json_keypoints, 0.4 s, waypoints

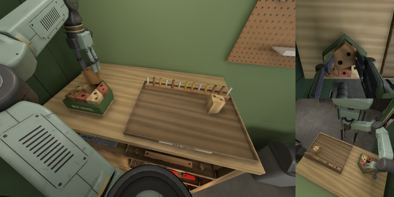R 715 295 183, 0 0 -100, -19 -98 0, 55. Base. Head 2 45. Camera 237 3 450, 71 2 -70, 3 -100 0
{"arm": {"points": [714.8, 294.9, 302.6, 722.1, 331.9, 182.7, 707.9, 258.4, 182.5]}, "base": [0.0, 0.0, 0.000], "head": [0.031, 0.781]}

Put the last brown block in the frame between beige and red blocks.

{"arm": {"points": [715.0, 294.9, 279.0, 721.4, 327.6, 159.1, 708.9, 262.7, 159.0]}, "base": [-0.1, 0.0, 0.000]}
